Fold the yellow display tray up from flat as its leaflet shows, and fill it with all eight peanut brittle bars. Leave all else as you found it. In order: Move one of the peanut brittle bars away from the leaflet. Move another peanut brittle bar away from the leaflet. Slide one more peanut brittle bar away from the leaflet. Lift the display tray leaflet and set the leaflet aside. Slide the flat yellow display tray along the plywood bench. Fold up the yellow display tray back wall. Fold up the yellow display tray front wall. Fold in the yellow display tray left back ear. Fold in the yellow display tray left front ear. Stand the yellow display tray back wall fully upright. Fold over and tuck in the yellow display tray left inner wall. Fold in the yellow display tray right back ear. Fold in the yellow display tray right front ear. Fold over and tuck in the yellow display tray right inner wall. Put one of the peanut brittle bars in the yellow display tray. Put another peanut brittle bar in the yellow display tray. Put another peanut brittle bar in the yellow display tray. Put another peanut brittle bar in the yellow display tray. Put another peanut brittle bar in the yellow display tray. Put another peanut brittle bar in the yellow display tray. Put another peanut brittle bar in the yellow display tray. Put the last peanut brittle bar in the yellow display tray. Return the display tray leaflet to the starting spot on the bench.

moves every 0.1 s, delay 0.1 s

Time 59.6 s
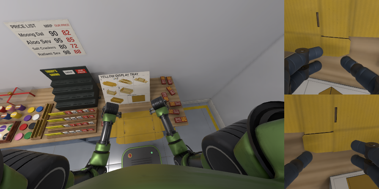C558 R529709337474596510405477477055t500463645i512536647m488535646e557660247 L449709326522596517403523498025t500522645i512479647m488479647e444660232

R500474499e500475500 L500474499e500475500
R500474499e500473500 L500474499e500473500
R500479499e500478500 L500479499e500478500
hold
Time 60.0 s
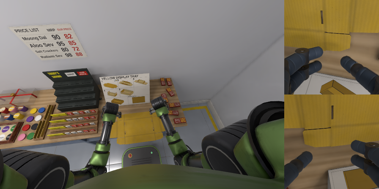C558 R528708337474596510405477477055t500463645i512536647m488535646e557660247 L449708326522596517403523498025t500522645i512479647m488479647e444660232

hold
hold
hold
B498500500
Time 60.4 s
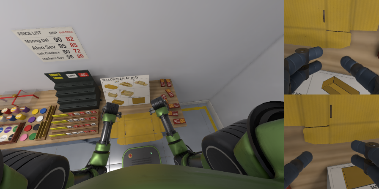C558 R528709337474596510405477477055t500463645i512536647m488535646e557660247 L449709326522596517403523497025t500522645i512479647m488479647e444660232

B488499499
B472498499
B460496498
B457495498
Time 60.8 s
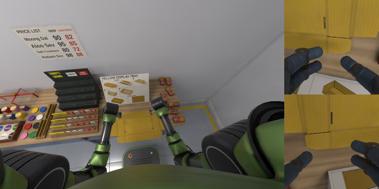C558 R529709334474596509405477477055t500463645i512536647m488535646e558660245 L449709324522596516403523497025t500522645i512479647m488479647e444660230

B463496498
B478498499
hold
hold
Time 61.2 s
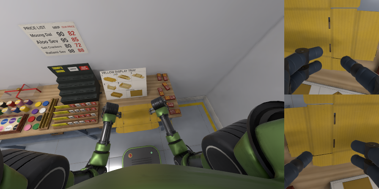C557 R528708339474596511405477477055t500463645i512536647m488535646e556660252 L448708329522596518403522498025t500522645i512479647m488479647e442660237

hold
hold
hold
hold
